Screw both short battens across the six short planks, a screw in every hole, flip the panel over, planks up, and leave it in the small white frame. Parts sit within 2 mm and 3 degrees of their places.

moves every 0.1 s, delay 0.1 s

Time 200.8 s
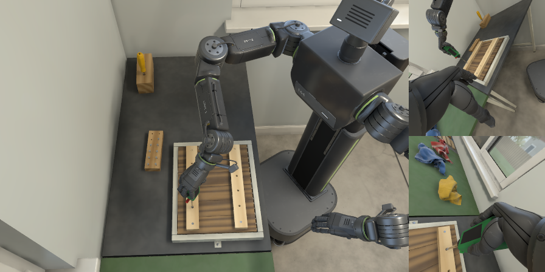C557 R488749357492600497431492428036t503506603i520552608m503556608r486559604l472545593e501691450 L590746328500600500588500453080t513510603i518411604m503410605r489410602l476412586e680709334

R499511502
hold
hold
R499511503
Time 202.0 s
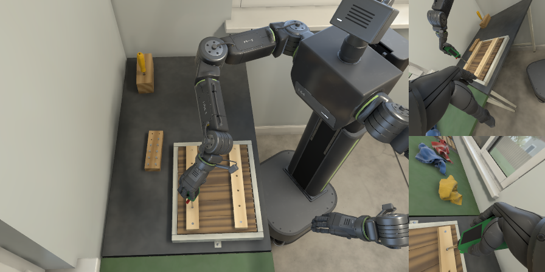C557 R488750357492600497431492428036t502505603i519552608m503556608r486559604l471545593e501692450 L590746328500600500588500453080t513510603i518411604m503410605r489410602l476412586e680709334

hold
R499511503
hold
hold
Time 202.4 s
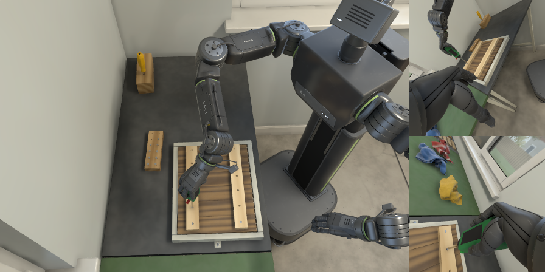C557 R488750357492600497431492428036t502505603i519552608m503556608r487559604l471546593e501692450 L590746328500600500588500453080t513510603i518411604m503410605r489410602l476412586e680709334

R499511503
hold
R499511502
hold
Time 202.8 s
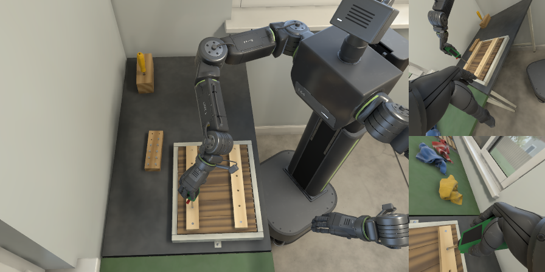C557 R488750357491600497432492428036t501505603i519551608m503556608r487560604l471546593e501692450 L590746328500600500588500453080t513510603i518411604m503410605r489410602l476412586e680709334

R499511502
hold
R499511503
hold
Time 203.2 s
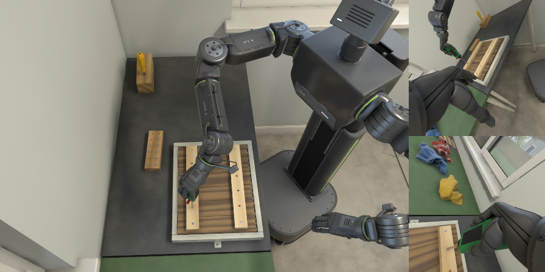C557 R488751357491600497432492428036t501505603i519551608m503556608r487560604l471546593e501692450 L590746328500600500588500453080t513510603i518411604m503410605r489410602l476412586e680709334

hold
hold
hold
hold
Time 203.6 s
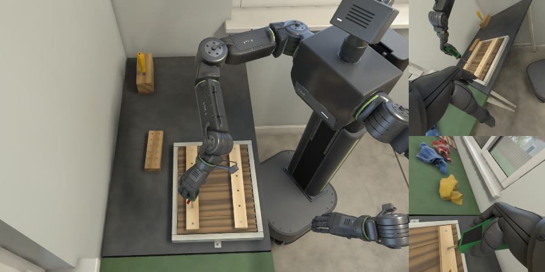C557 R488751357491600497432492427036t500505603i519551608m503556608r487560604l471546593e501692450 L590746328500600500588500453080t513510603i518411604m503410605r489410602l476412586e680709334

Rt516520500i499497499
Rt520518501i499495499
Rt519517500i499493498
Rt518517500
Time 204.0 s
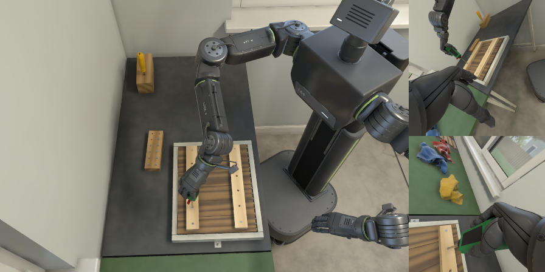C557 R488751358491600498432492427037t502503603i519550607m503555608r487559604l472546593e501692450 L590746328500600500588500453080t513510603i518411604m503410605r489410602l476412586e680709334

Rt518516500
hold
hold
R499506502
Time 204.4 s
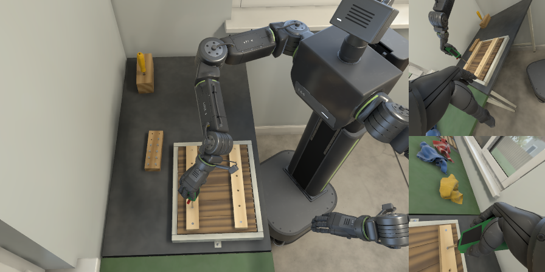C557 R488751358491600498432493427037t504503603i519550607m503555608r487559604l472545593e501692450 L590746328500600500588500453080t513510603i518411604m503410605r489410602l476412586e680709334

R500502502
R501499502
R501495501
R502490501e501492499
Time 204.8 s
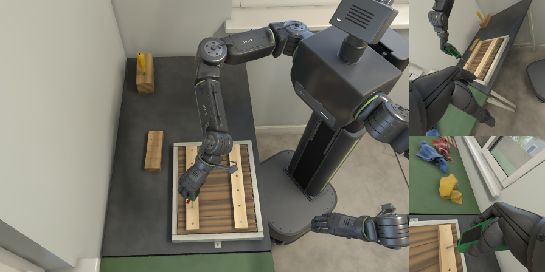C557 R487751358491600499431493428038t507503604i519551608m503555608r487558604l472544592e501692450 L589746327500600500588500453080t513510603i518411604m503410605r489410602l476412586e680709334

R502484503
R498479511t505517499
R491477523t499517498i498490497
R481483540t491518497i498488497m500493498r501493498
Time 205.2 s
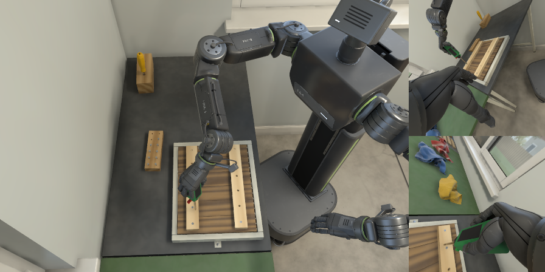C557 R488748358492600498431493428038t513504604i520553608m503555608r487556604l472544592e501689451 L589746327500600500588500453080t513510603i518411604m503410605r489410602l476412586e680709335

R474490554t490518497m500491498r501491497e487494551
R469495564t490519496r502490497l505499500e488495560
R468498568t491519496i499490497e491497563
R468499569e495499565
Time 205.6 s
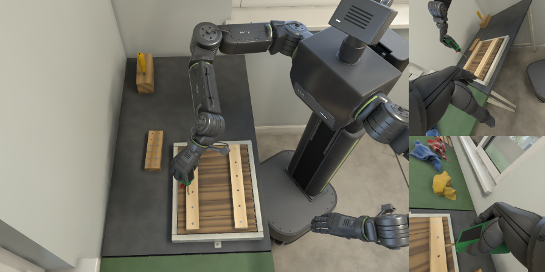C557 R481744372492600497431493428037t507503604i519551608m502554609r486555604l471545592e497687465 L589746327500600500588500453080t513510603i518411604m503410605r489410602l476412586e680709335

R468498568e499502564
R467499569e503502562
R467499569
R467499569
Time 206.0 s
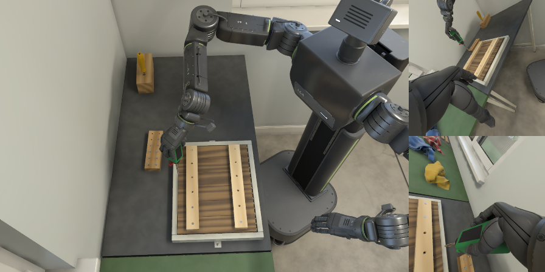C557 R470744393492600497431493428037t507503604i519551608m502554609r487555604l471546593e496687485 L590746327500600500588500453080t513510603i518411604m503410605r489410602l476412586e680709335

R468499569
R468499568
R468500568e517506548
R470507564
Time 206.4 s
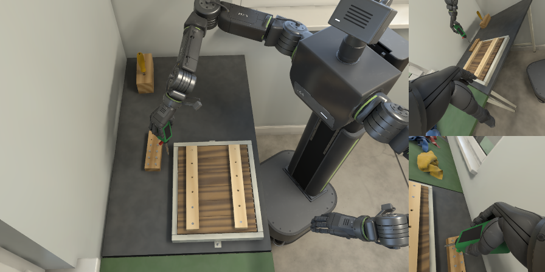C557 R460744414492600497431493428037t507503604i519551608m502554609r487555604l471546593e499689504 L589746328500600500588500453080t513510603i518411604m503410605r489410602l476412586e680709335

R473515558
R481523542
R489526525501500500500
R496520511
